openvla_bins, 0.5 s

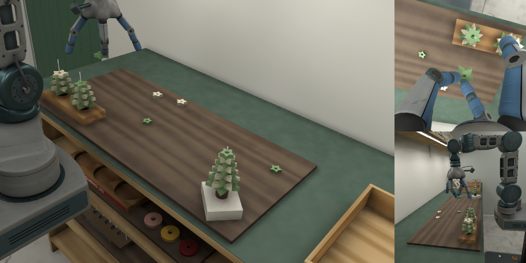R -272 -245 1122, -6 84 55, -26 -54 80, 6, tips 0 -12 157, 98 0 155, 0 13 158, -98 0 155. Base. Camera 639, 6 -84 -54

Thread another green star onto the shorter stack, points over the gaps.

42 122 149 128 137 134 0 128 128 128 128 128 128 128 128 128 128 128 128 128 128 128
